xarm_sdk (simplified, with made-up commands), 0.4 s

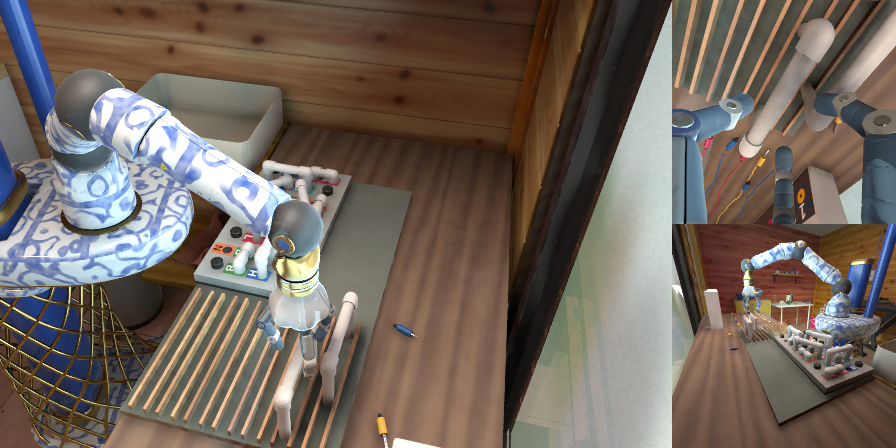R 488 -360 155, 0 0 -100, 97 -26 0, 61, tips 0 -39 147, 33 19 147, -33 19 147. Base. Camera 540 -947 920, 0 76 -65, 100 0 1
arm.set_servo_cartesian([487.5, -359.7, 155.3, 179.9, -0.1, 75.2])
arm.set_gripper_position(364)
arm.move_thumb(0.0, -38.5, 146.8)
arm.move_index(33.5, 19.0, 147.0)
arm.move_middle(-33.2, 19.1, 146.7)
base.move(0.0, 0.0, 0.0)

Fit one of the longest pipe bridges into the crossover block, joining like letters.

arm.set_servo_cartesian([485.3, -358.9, 126.1, 179.9, -0.1, 75.2])
arm.set_gripper_position(157)
arm.move_thumb(0.0, -18.7, 146.9)
arm.move_index(16.5, 9.8, 147.1)
arm.move_middle(-16.7, 9.9, 146.8)
base.move(-0.1, -0.1, 0.0)
